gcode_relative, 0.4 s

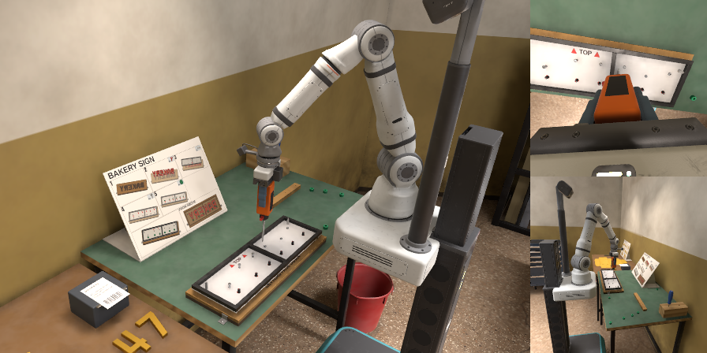R 359 288 1042, 0 0 -100, 25 -97 0, 42. Base. Camera -340 1349 1762, 49 -74 -45, -82 -58 6

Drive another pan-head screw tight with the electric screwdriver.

G91 G1 X-0.6 Y41.9 Z-5.9 A0.4 B0.1 C0.0 S31.8
